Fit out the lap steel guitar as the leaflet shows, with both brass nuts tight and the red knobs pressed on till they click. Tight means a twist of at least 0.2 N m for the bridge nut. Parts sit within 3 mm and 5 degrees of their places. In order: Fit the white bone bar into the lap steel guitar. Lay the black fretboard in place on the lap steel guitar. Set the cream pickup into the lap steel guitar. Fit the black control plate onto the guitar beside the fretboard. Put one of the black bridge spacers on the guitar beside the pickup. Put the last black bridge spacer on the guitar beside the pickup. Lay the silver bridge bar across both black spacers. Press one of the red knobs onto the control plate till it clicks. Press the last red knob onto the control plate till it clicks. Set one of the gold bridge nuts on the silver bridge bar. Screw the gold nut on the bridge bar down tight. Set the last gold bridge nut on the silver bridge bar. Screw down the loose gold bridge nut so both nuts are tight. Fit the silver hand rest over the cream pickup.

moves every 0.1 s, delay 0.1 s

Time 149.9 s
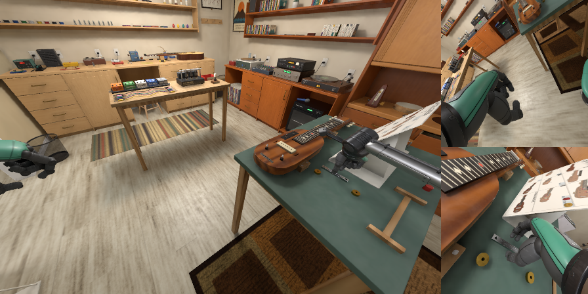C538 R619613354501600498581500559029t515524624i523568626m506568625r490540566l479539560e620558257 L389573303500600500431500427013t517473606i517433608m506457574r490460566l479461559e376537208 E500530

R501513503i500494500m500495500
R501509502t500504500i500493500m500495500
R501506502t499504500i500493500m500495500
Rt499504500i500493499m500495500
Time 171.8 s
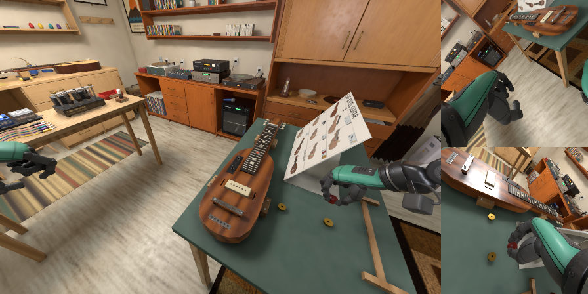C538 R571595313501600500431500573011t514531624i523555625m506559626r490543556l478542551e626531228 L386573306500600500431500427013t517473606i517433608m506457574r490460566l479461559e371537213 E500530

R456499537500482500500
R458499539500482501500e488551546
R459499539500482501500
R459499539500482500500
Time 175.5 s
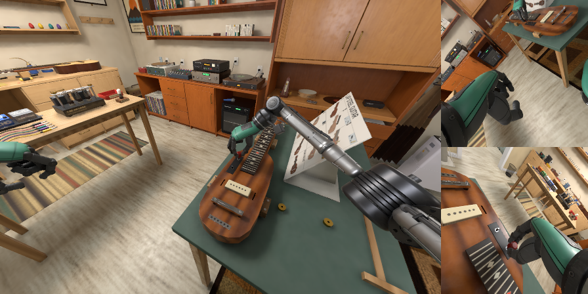C538 R515597360495600501400495497011t515531624i523555625m506559626r490543556l478542551e575563293 L386573306500600500431500427013t517473606i517433608m506457574r490460566l479461559e371537212 E500530

R499505504
R500505504
R500505504
R500507504
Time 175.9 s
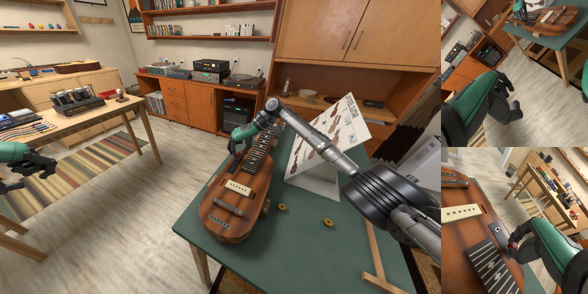C538 R515598360495600500400495497011t515531624i523555625m506559626r490543556l478542551e574564293 L386573306500600500431500427013t517473606i517433608m506457574r490460566l479461559e371537212 E500530

R500507504
R500506504
hold
R500503504
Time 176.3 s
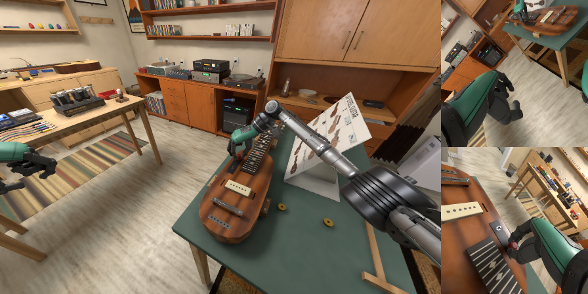C538 R515600360495600500400495497011t515531624i523555625m506559626r490543556l478542551e574564293 L386573306500600500431500427013t517473606i517433608m506457574r490460566l479461559e371537212 E500530

hold
Rt501519494i499493497
hold
hold
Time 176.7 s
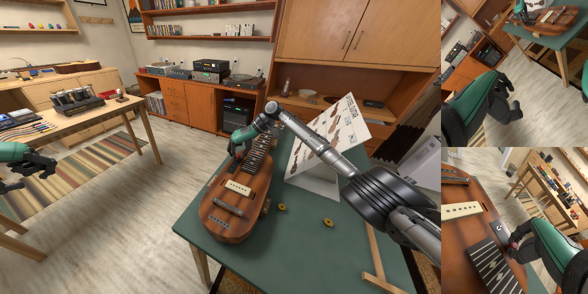C538 R515600360495600500400495497011t515531624i524555625m506559626r490543556l478542551e574564292 L386573306500600500431500427013t517473606i517433608m506457574r490460566l479461559e371537212 E500530

Rt503531487i497488495m499483491r500500501
R500502504t506545475i495480490m498475485
Rt507546473i495479489m498474484
R500503504t507547472i495479489m497473483
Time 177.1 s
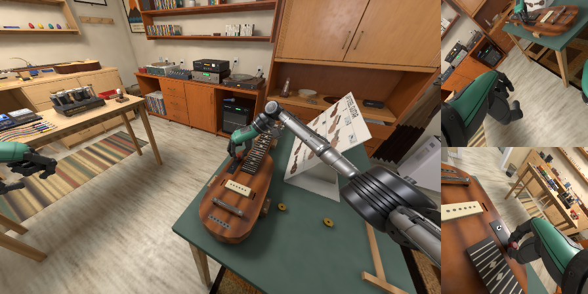C538 R515600361495600500400495497008t515533623i524552624m506560626r490543556l478542551e574564293 L386573306500600500431500427013t517473606i517433608m506457574r490460566l479461559e371537212 E500530

R500504504t507545473i495481490m498472482r500500499
R500506504
R500507504e514502494
R500509504
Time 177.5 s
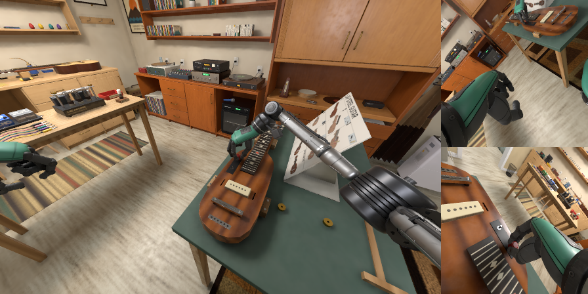C538 R515601361495600501400495497007t516533623i524552624m506560625r490543556l478541551e574564293 L386573306500600500432500427013t517473606i517433608m506457574r490460566l479461559e371538213 E500530

R500510505
R500512505
hold
hold
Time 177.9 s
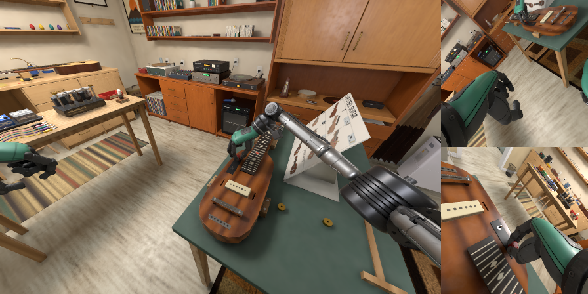C538 R515601361494600501400494497007t516533623i524551624m506559625r490543556l478541551e574565293 L386574306500600500431500427013t517473606i517433608m506457574r490460566l479461559e371538213 E500530

R499506505t505545473i495483491
R499503505
R499502505
hold
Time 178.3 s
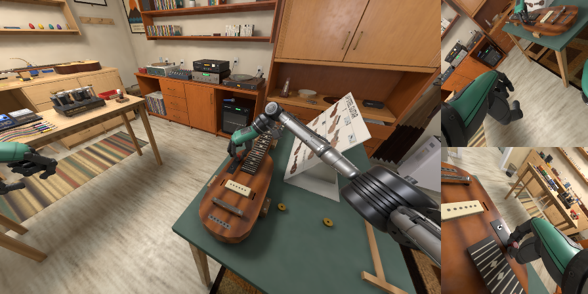C538 R515601361495600500400495497007t516533623i525551624m506559625r490543556l478541551e574564293 L386573306500600500431500427013t517473606i517433608m506457574r490460566l479461559e371537213 E500530

hold
Rt502535483i496488494m499478488
Rt500513496i498496498m500492497
R499502504t500499500i500501500m500501500
Rt500499500i500502500
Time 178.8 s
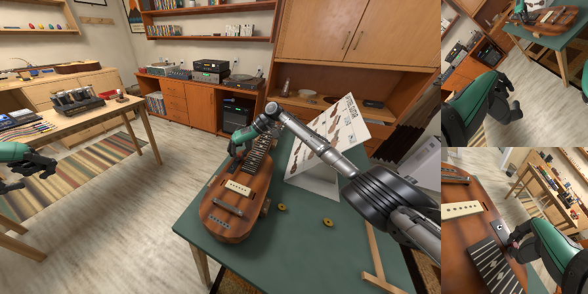C538 R515601361495600500400495497011t516531624i525553624m506561626r490543556l478541551e574564293 L386573306500600500431500427013t517473606i517433608m506457574r490460566l479461559e371537213 E500530

Rt500499500i500501500m500501500
Rt500499500i500502500m500502500
Rt500496499i500508500m500506499r500499501l500499501
Rt500491500i500518501m500511500r500499502l501498503
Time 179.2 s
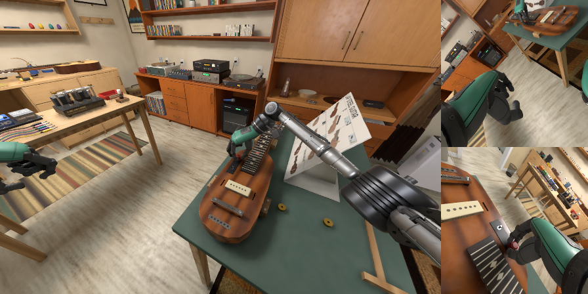C538 R515601361495600500400495497016t516528624i525556624m506564625r490543556l478541551e574564293 L386573306500600500431500427013t517473606i517433608m506457574r490460566l479461559e371537213 E500530

Rt500486500i500522501m500515500r500498506l501498505
Rt500489501i499516501r500499504
Rt500494501m500505500r500497504
Ri499502500r500498503l500500502
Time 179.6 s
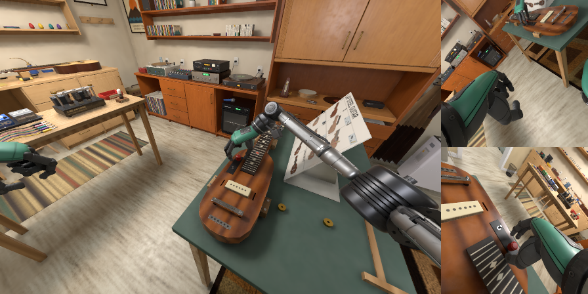C538 R515601361495600500400495497046t515516625i524577625m506578625r490539563l479539557e574564293 L386574306500600500431500427013t517473606i517433608m506457574r490460566l479461559e371538213 E500530

Rr500499503
Rl500500502
Rt499500500r500500502l500500502
Rr500500502
Rr500501501l500500501
R500502504r500501501
R500501504
Rt500499499
R501500504
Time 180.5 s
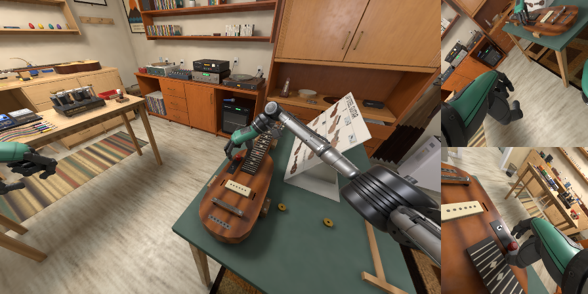C538 R515601360495600500400495497047t515516624i524577625m506578625r490540566l478539559e574564293 L386574306500600500431500427013t517473606i517433608m506457574r490460566l479461559e371537212 E500530

R503495501500501500500
R505491498500502500500t500500501
R511493491500504500500
R518496485500507500500
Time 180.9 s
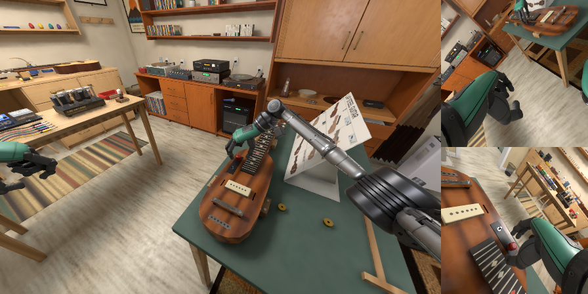C538 R518598358495600501400495501047t515515625i524577625m506578625r490540566l478539559e580565290 L386574306500600500431500427013t517473606i517433608m506457574r490460566l479461559e371537212 E500530

R524500479499510500500t500501500
R528502475499512500500
R532504470499513500500
R535505467499514500500e556496450
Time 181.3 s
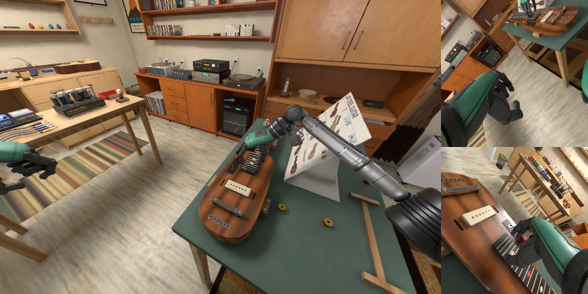C538 R530597347496600501402496518046t515516625i524577625m506578625r490540566l478539559e597569278 L386574306500600500431500427013t517473606i517433608m506457574r490460566l479461559e371537212 E500530

R537505465499516500500
R538506463499516500500
R538506463499516500500
R538505463499516499500
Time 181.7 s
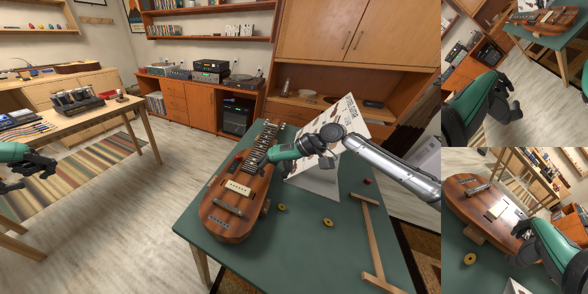C538 R548600328497600502410496544046t515516625i524577625m506578625r490540566l478539559e616563256 L386574306500600500431500427013t517473606i517433608m506457574r490460566l479461559e371537213 E500530

R538505464499516499500
R538505464500516500500
R538505465500516500500
R540505467499517500500e498407446
